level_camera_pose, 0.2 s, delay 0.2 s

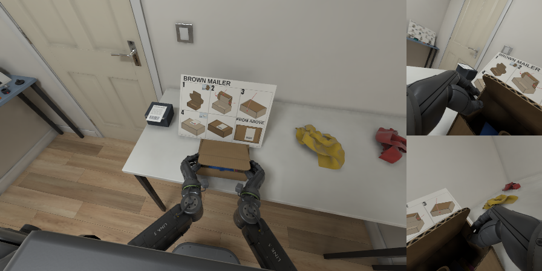R 175 578 311, -25 32 91, 94 -15 31, 4, tips 13 33 105, 15 51 106, 2 48 106, -10 42 101, -19 43 91. L -21 578 339, 50 31 81, 81 15 -56, 4, tips 13 -28 105, 20 -46 107, 3 -43 104, -10 -40 101, -21 -41 92. Base. Head 8 52. Camera 683, 0 79 62, 100 0 0
R544644328475532591594485531004t500500500i500500500m500500500r500500500l500500500 L495644335550531581581515444004t500500500i500500500m500500500r500500500l500500500 B500500500 E500500

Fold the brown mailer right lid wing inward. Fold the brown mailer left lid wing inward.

R543645328474532591594486532034t500484500i501517498m501518499r500516501l496521501 L495645335550532580581515443036t499516500i497477496m500481501r500481501l498476500
